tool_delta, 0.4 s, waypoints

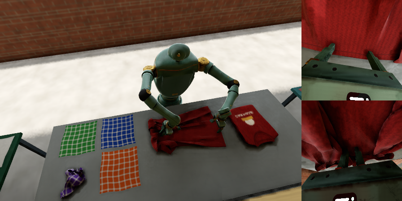R 43 1134 543, -47 88 -9, 18 0 -98, 20. L 511 1140 608, 0 100 0, -9 0 100, 100. Base. Camera 1955, -3 78 62, 100 4 0

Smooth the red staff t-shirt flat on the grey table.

R473496515500500500500 L499500502500500500500
